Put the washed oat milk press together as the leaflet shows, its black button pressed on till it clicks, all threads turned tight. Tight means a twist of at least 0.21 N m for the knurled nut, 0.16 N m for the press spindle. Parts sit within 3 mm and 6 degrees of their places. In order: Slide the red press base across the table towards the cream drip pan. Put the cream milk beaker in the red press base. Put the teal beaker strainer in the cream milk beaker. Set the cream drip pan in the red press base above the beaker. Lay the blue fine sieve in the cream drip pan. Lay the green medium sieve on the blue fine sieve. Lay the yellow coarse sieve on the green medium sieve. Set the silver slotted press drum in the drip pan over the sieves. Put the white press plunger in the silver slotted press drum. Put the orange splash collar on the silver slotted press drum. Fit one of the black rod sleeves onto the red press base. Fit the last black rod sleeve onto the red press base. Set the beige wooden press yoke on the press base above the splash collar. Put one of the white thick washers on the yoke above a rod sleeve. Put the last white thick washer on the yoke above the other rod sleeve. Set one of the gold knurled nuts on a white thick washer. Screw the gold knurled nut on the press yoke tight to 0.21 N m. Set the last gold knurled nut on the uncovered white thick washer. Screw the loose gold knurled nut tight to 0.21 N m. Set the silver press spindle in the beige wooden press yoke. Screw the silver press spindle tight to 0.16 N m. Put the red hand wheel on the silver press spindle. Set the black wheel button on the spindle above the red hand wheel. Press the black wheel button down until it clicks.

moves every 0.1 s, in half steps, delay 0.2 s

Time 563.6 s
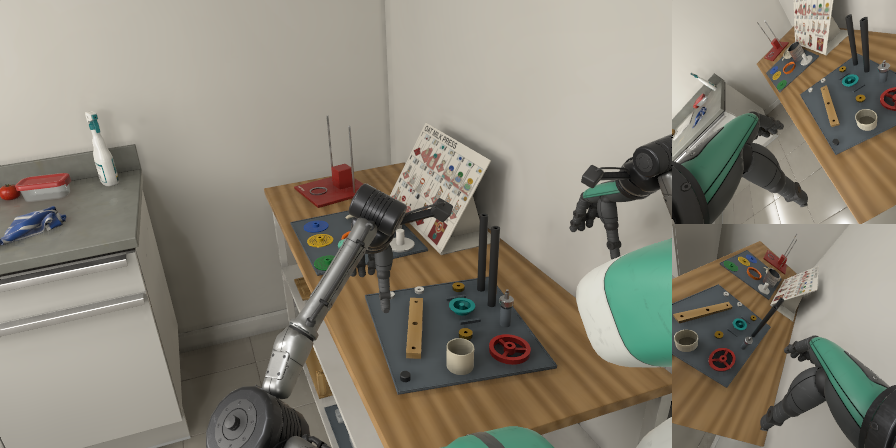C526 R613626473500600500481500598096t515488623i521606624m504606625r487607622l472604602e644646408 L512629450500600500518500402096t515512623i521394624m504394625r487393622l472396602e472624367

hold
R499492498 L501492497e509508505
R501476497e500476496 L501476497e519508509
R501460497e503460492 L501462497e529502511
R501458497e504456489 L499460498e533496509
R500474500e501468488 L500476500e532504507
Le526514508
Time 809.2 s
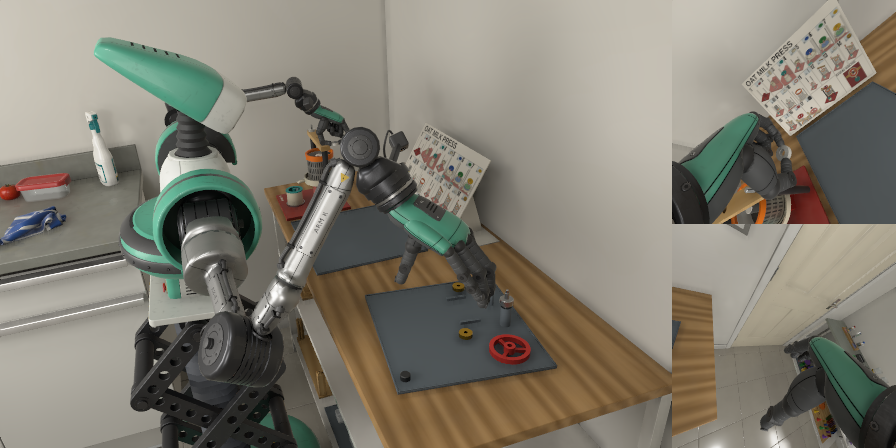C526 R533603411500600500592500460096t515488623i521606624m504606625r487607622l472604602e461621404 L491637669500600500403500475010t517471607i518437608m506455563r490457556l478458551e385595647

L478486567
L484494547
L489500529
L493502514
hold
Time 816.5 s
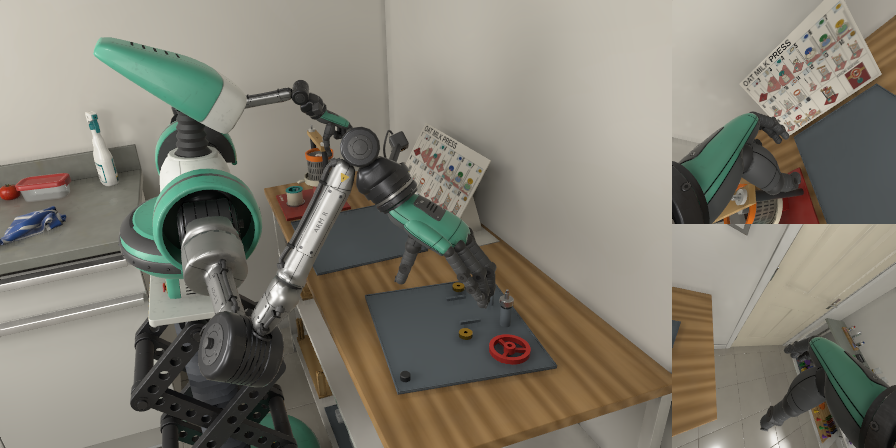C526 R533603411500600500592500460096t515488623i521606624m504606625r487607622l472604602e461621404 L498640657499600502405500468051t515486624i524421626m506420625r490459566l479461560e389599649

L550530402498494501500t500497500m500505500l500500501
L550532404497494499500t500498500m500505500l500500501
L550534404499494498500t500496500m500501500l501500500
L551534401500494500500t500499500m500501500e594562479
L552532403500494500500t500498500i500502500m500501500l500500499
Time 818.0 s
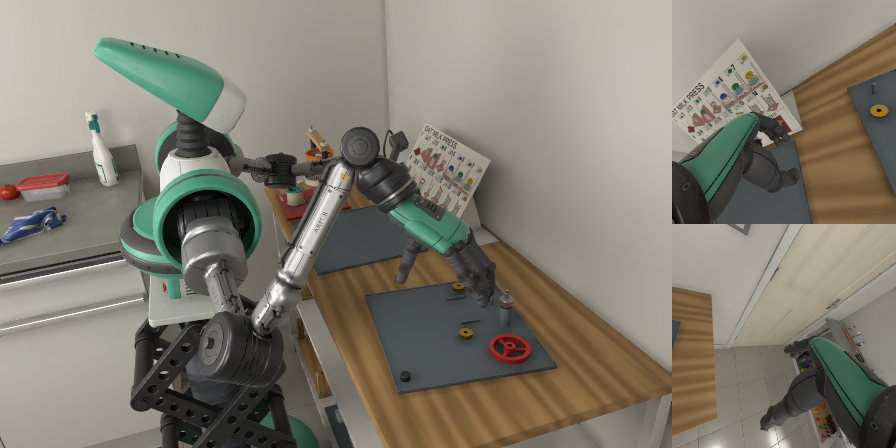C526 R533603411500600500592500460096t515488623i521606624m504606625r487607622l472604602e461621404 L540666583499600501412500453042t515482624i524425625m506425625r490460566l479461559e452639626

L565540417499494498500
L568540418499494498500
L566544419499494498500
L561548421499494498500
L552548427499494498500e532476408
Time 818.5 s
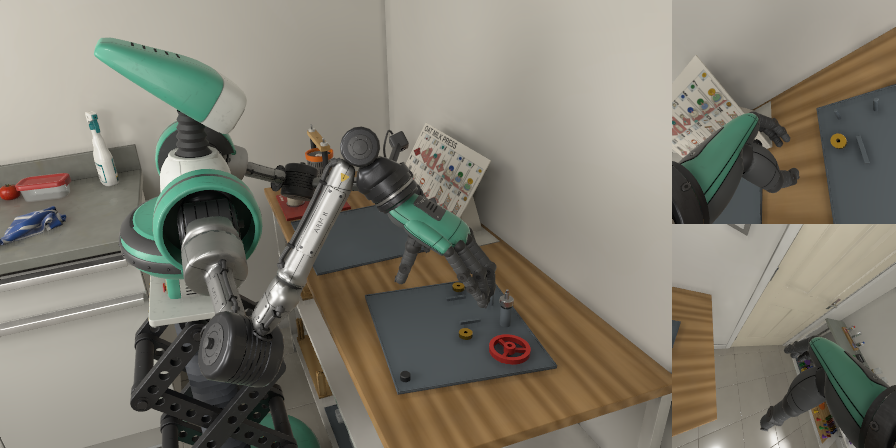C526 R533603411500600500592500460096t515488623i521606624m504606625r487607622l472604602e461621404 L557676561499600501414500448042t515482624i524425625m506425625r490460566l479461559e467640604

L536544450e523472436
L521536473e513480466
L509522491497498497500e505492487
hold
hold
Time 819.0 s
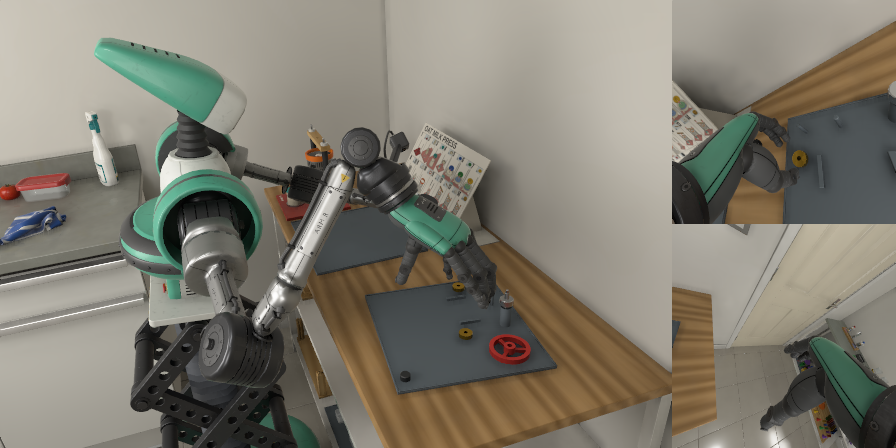C526 R533603411500600500592500460096t515488623i521606624m504606625r487607622l472604602e461621404 L567686548500600501416500446042t515482624i524425625m506425625r490460566l479461559e475635584

L498500501500500500500
hold
hold
L499518503e500498500
L500534504e502496499
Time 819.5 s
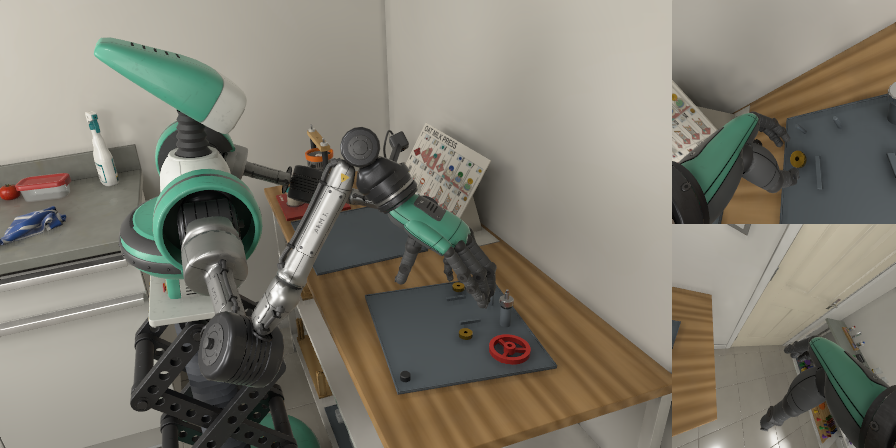C526 R533603411500600500592500460096t515488623i521606624m504606625r487607622l472604602e461621404 L567687548501600500416500445042t515482624i524425625m506425625r490460566l479461559e475634583

L500542504e503496497
L501540502e504498494
L500530500e502496495
L500520500e502496495
Le501498497
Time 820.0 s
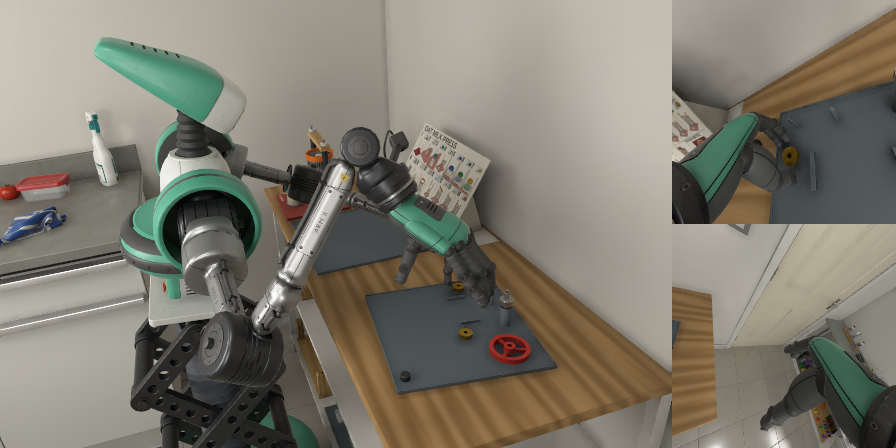C526 R533603411500600500592500460096t515488623i521606624m504606625r487607622l472604602e461621404 L567696548500600500416500445042t515482624i524425625m506425625r490460566l479461559e475634583

hold
hold
hold
Lt500494500i500506500m500505500
Lt500489500i500511500m500511500
Lt500488500i500512500m500512500
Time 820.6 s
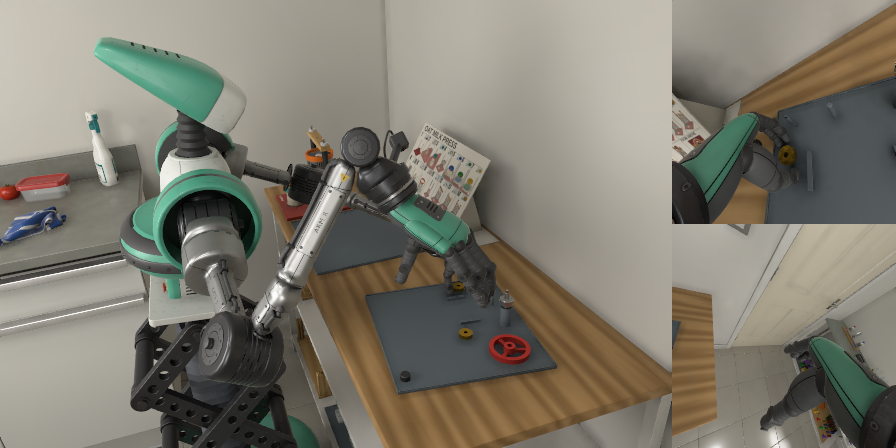C526 R533603411500600500592500460096t515488623i521606624m504606625r487607622l472604602e461621404 L567697548500600500416500445042t515482624i524425625m506425625r490460566l479461559e475633582

Lt500489500i500506500m500510500
Lt500500499i500501500m500501500
Lt500496499i499502499m500501499
Lt500491497i499505498m500504497r500500497l500500498
Lt501488497i499506498m499505498
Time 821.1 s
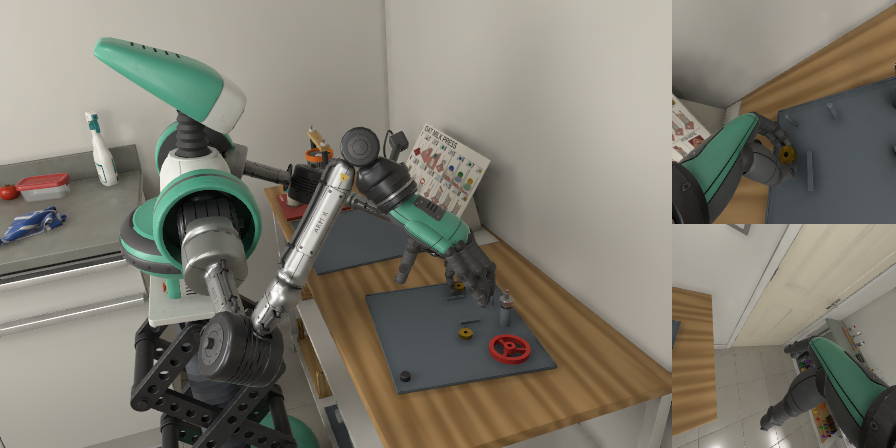C526 R533603411500600500592500460096t515488623i521606624m504606625r487607622l472604602e461621404 L567697548500600500416500445025t515474625i524434626m507434626r490460566l479461559e476633582

Lr500500497l501500497
Lt501492498i500504499r500500497
Lr500500497l501499498
Lr500500497l500500498
Lr500500497l500500498
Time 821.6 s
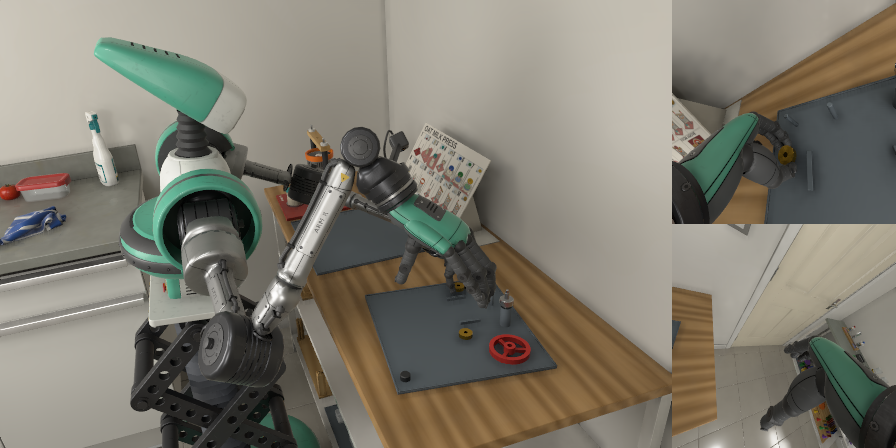C526 R533603411500600500592500460096t515488623i521606624m504606625r487607622l472604602e461621404 L567697548500600500416500445023t515473624i524436625m506435625r490460562l479461556e475633582

hold
Lr500499498l500499498
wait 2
L498496501t500492498r500499499l500499499
L497482508
L494464520500498500500e505480535
L486448542501492502500r499499499e504470557
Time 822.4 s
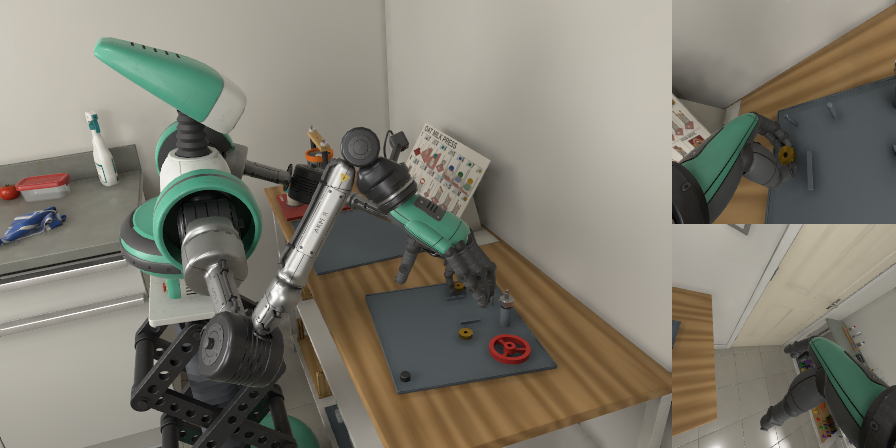C526 R533603411500600500592500460096t515488623i521606624m504606625r487607622l472604602e461621404 L567697548500600500416500445023t515473624i524436625m506435625r490459558l478459552e475633582

L476438566501488502500e497472579
L468434583500484500500t501490498i499505499r500499499l500499499e486478590
L465432591500482500500t501489498m500505498r500499499e479478589
L465436591498482501500t501488497m500506498e476478582
L466438593499482503500r500499499
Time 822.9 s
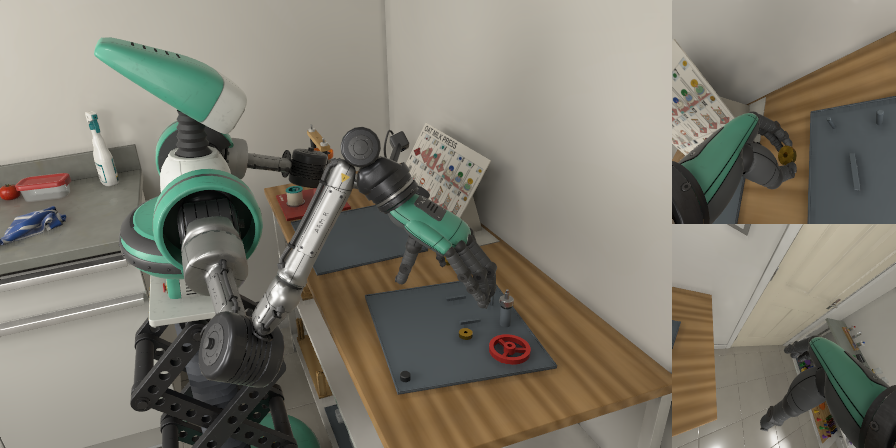C526 R533603411500600500592500460096t515488623i521606624m504606625r487607622l472604602e461621404 L562683563501600500422501438023t515473624i524436625m506435625r490458557l478458551e475628598

L466436593501482502500i499506498
L464436594501482502500
L463438592500482500500
L463438592500482500500e463472559
L463436592501482502500e462470555
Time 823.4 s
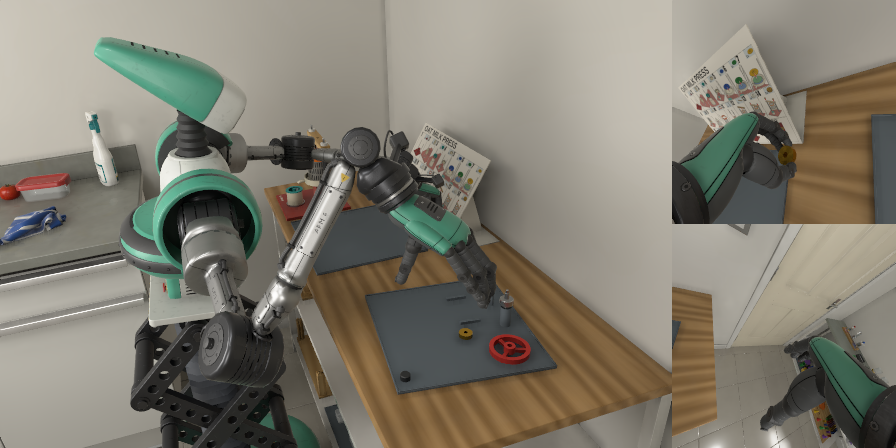C526 R533603411500600500592500460096t515488623i521606624m504606625r487607622l472604602e461621404 L553667586500600500433500426023t515473624i524436625m506435625r490457556l478458551e467623618

L463436592499482503500e462470551
L463438592499484503500
L463438592501484502500
L465436591500482500500
L465438591500482500500
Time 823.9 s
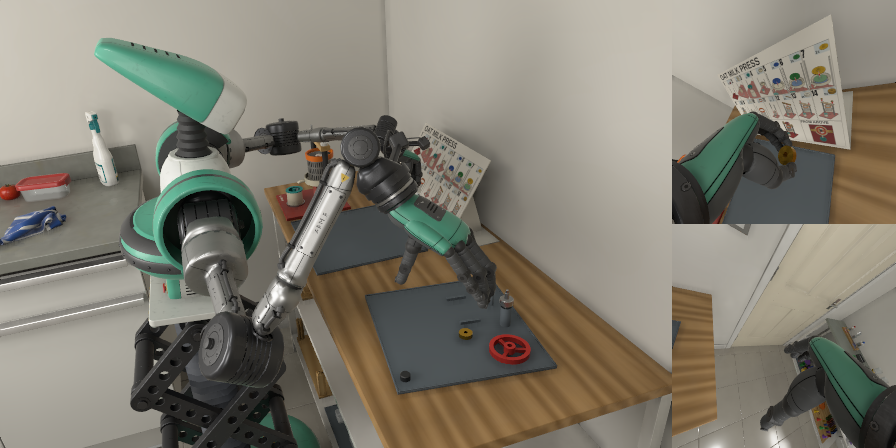C526 R533603411500600500592500460096t515488623i521606624m504606625r487607622l472604602e461621404 L543652610500600500445500417023t515473624i524436625m506435625r490457556l478458551e457616632

L462438590501482502500
L462438590501482502500e464468528
L464440589500484500500
L467442586500484500500
L472452572500486500500
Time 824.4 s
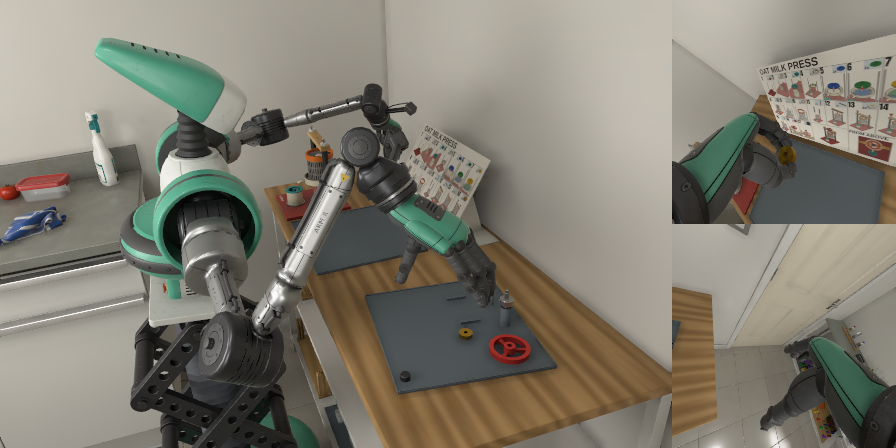C526 R533603411500600500592500460096t515488623i521606624m504606625r487607622l472604602e461621404 L534636634500600500459500409023t515473624i524436625m506435625r490457556l478458551e447610640

L478464552
L487478530503496501500
L495488513
hold
L500500500500500500500
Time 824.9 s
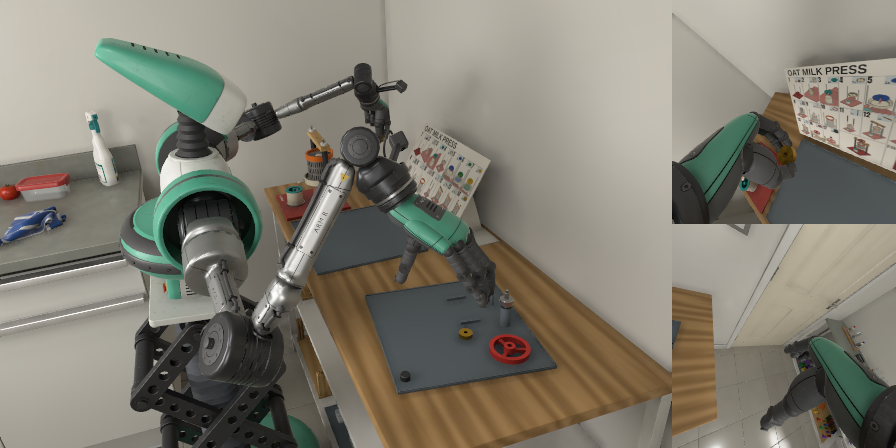C526 R533603411500600500592500460096t515488623i521606624m504606625r487607622l472604602e461621404 L528626648499600500467500406023t515473624i524436625m506435625r490457556l478458551e441606644

hold
B500503502
B499512508
B498525516
L497502508 B497538523
B496548528
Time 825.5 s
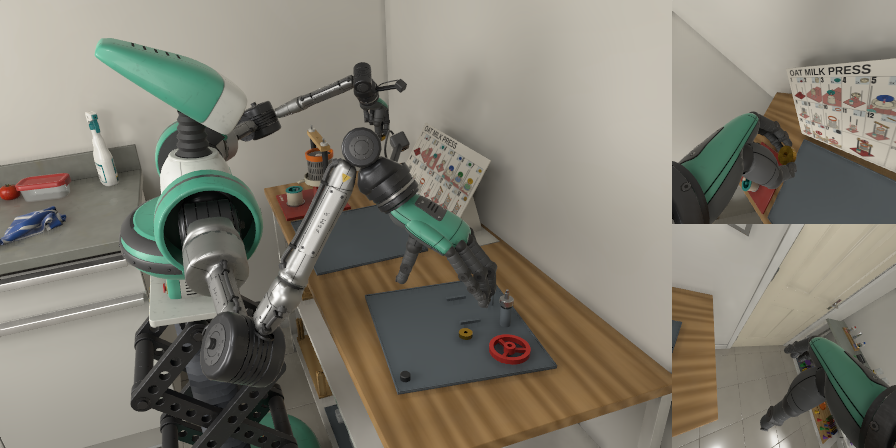C526 R533604412500600500592500460096t515488623i521606624m504606625r487607622l472604602e462621406 L527626650499600501467501405023t515473624i524436625m506435625r490457556l478458551e440606645

B495553532
B495553533
B496549531
B497542527
B497532521
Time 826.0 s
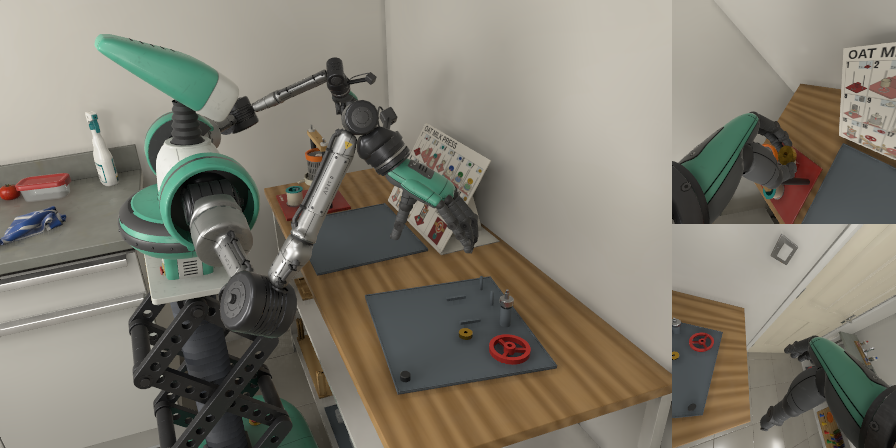C526 R534603449500600499595500470096t515488623i521606624m504606625r487607622l472604602e464621433 L504627684499600500477500403023t515473624i524436625m506435625r490457556l478458551e418606669

B498520513
hold
hold
hold
hold
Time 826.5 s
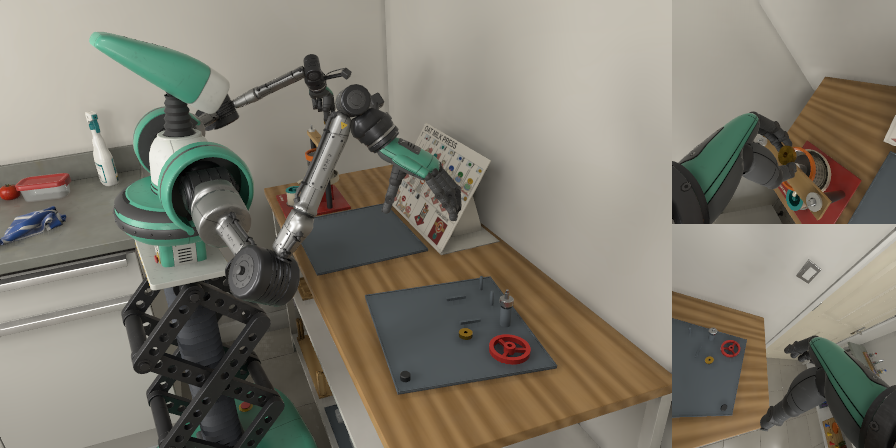C526 R533603471500600499597500476096t515488623i521606624m504606625r487607622l472604602e464621450 L488627703500600500483500401023t515473624i524436625m506435625r490457556l478458551e403606683

hold
hold
hold
hold
hold
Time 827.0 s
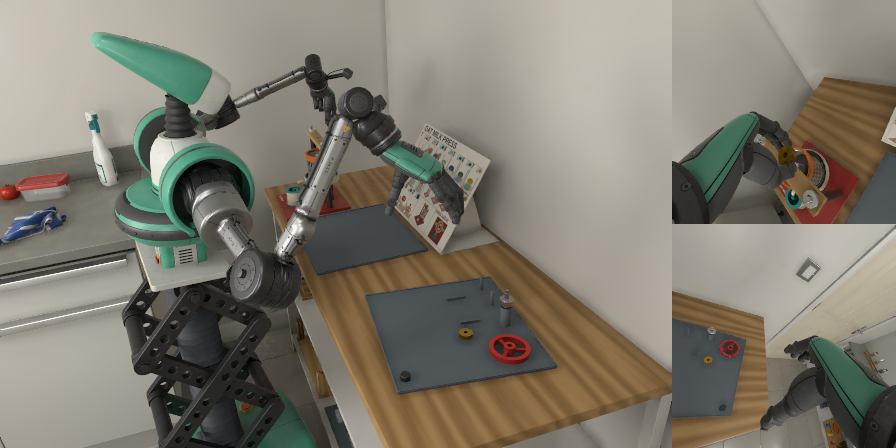C526 R533603469500600500597500476096t515488623i521606624m504606625r487607622l472604602e464621450 L489626702499600500483500401023t515473624i524436625m506435625r490457556l478458551e404606682

hold
hold
Rt511507502i500505498m500502500
Rt543533499i502515493m500510498r499506498l499501499
Rt560563483i504530481m500524494r498514495l496506496
